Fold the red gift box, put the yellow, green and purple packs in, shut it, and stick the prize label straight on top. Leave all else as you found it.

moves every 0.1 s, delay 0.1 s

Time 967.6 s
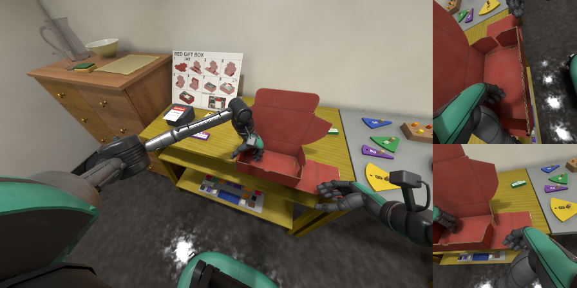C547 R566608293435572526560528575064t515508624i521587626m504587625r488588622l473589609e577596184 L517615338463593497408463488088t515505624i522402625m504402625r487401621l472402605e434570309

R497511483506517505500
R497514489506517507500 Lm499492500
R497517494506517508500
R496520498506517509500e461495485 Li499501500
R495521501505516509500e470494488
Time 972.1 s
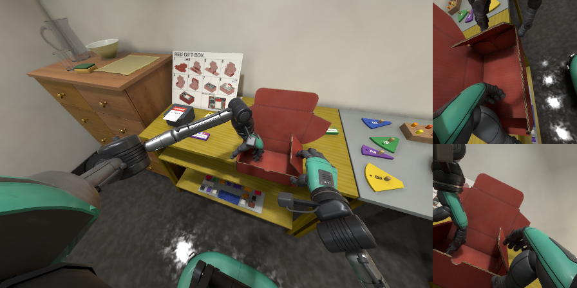C547 R554601317499581559536445576064t515508624i520587626m504587625r488588622l473589609e575599191 L517615339463593497408463488089t515505624i521402626m504401625r487401621l472402605e434569310

R491504509481495494500i502500499
R493506508481496494500 Lm500494501
R494506507480497495500
R496506505481496496500
R498505502487491498500i500499501
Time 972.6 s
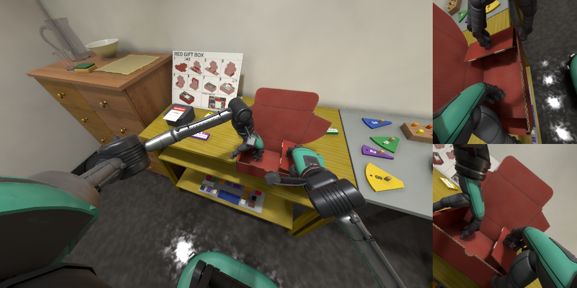C547 R551604319504594533526467591065t515508624i522588625m504587625r488588622l473589609e578599210 L517615338463593497408463488089t515505624i521402626m504401625r487401621l472402605e434570310

R501505498493486499500
R504505494498483500500i499499501 Li501499499
R505504493500481500500i499499500m500498500
R505504493501480500500
R505503494501480501500m500496500 Li500499500
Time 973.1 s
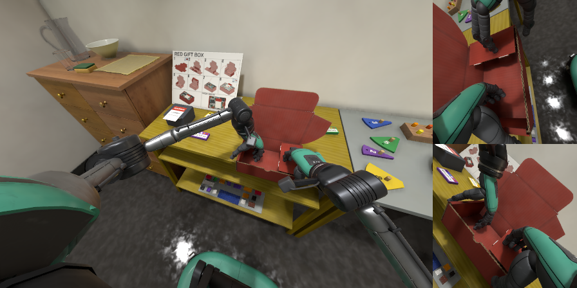C547 R551605316501597523499477597065t515508624i521586625m504589625r488588622l473589609e585596211 L517615338463593497408463488089t515505624i522401625m504401625r487401621l472402605e434570310

R506503495501481501500m501496500 Li499500501m500494501
R506503497501481501500
R506503499501481501500m501496500
R507502501501480501500 Li499501500
R507502502501480502500
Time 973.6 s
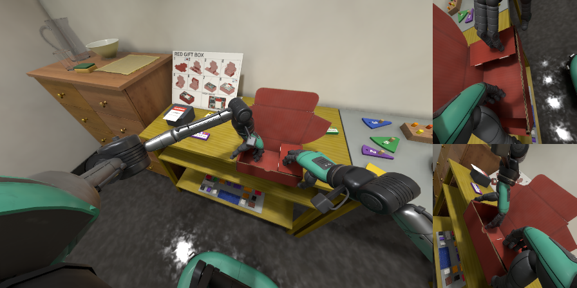C547 R553606314492597525467474591064t515508624i521586625m504587625r488588622l473589609e597587206 L517615338463593497408463488089t515505624i521401626m504401625r487401621l472402605e434570310

R507502503500481502500
R506502504500481501500
R505502505501482501500 Lm500494500
R503502503501488501500
R501501502m499501501 Li499501499
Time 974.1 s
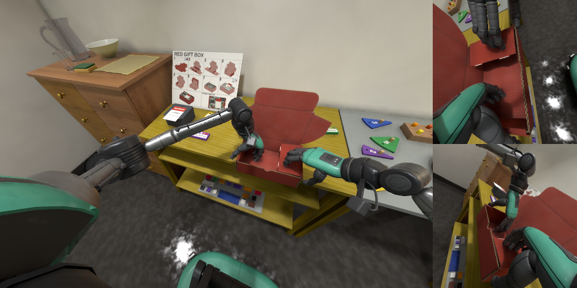C547 R556606315483596523440472575062t515508624i521586625m505584625r488588622l473589609e604580208 L517615338463593497408463488089t515505624i521401626m504401625r487401621l472402605e434570309

R500501501499499500500 Lm501494500
Rm499502501
hold
Rm500502500 Li499501501
R501502504500496500500t500505500i500495500m500495500r499495500l500494500
R502503507500490500500
